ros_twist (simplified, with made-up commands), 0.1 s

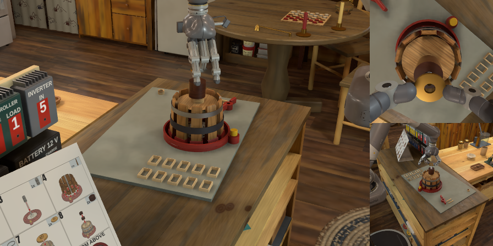R 622 77 253, -3 2 -100, -62 78 4, 34, tips 0 -32 158, 30 100 173, 0 26 160, -30 101 174. Base. Camera 78 1393 806, 36 -81 -46, -91 -41 1

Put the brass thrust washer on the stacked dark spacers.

twist: {linear: {x: 0.003, y: -0.002, z: -0.052}, angular: {x: 0.00, y: 0.00, z: 0.00}}
gripper: {position: 0.019}
thumb: {thumb_x: 0.000, thumb_y: 0.000, thumb_z: 0.000}
index: {index_x: 0.000, index_y: 0.000, index_z: 0.000}
middle: {middle_x: 0.000, middle_y: 0.000, middle_z: 0.000}
ring: {ring_x: 0.000, ring_y: 0.000, ring_z: 0.000}
cmd_vel: {linear: {x: 0.000, y: 0.000}, angular: {z: 0.00}}
